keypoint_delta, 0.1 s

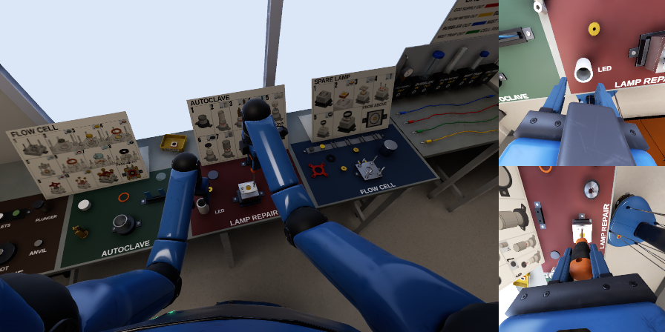R 16 664 479, 0 100 0, 40 0 -92, 32. L -187 798 405, -1 100 0, 99 1 -10, 56. Base. Camera 910, 0 82 57, 100 0 0

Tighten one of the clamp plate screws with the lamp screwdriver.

R501500499508500468492500531 L500500500 B500500500
